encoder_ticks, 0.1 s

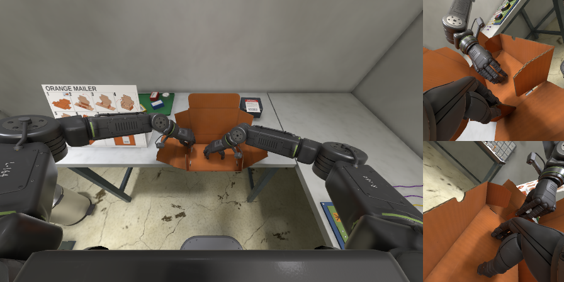R joints 62 30 -86 86 88 -46 -38, 488 -17 865, 0 0 -100, 9 100 0, 59, tips 13 4 105, 17 74 106, 3 78 106, -10 80 102, -23 79 90. L joints 84 41 -111 89 114 -33 -58, 529 108 906, 14 0 -99, -7 100 -1, 0, tips 11 -32 104, 20 -39 105, 5 -42 105, -9 -36 47, -18 -35 43. Torso joints 786. Base. Head 0 52. Camera 128 1 1449, 62 0 -78, 0 -100 0
2749,2393,1067,3030,3052,1523,1612,59,13,4,105,17,74,106,3,78,106,-10,80,102,-23,79,90,3000,2509,787,3061,3340,1674,1390,0,11,-32,104,20,-39,105,5,-42,105,-9,-36,47,-18,-35,43,786,0,0,2048,2047,2635

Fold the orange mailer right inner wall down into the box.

2793,2430,1086,3104,3053,1480,1676,80,13,-8,104,17,86,106,3,86,105,-10,86,102,-23,85,87,3009,2508,776,3070,3326,1687,1426,0,21,-71,77,12,-20,93,3,-24,93,-9,-36,47,-18,-35,43,785,0,0,2048,2048,2634
